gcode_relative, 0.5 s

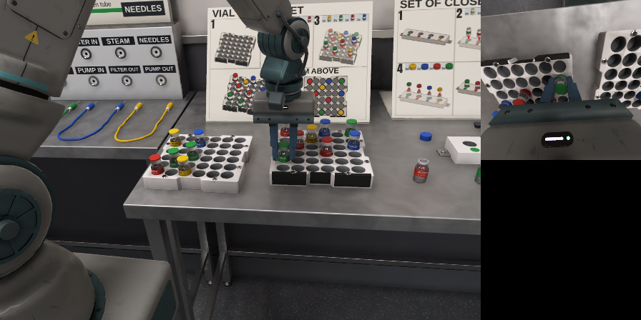R 495 -247 49, 0 0 -100, -4 100 0, 22. Base. Camera -154 -304 426, 84 19 -51, 18 -98 -6

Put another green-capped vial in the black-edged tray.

G91 G1 X-0.3 Y0.2 Z-2.8 A-0.2 B-0.3 C0.0 S40.4
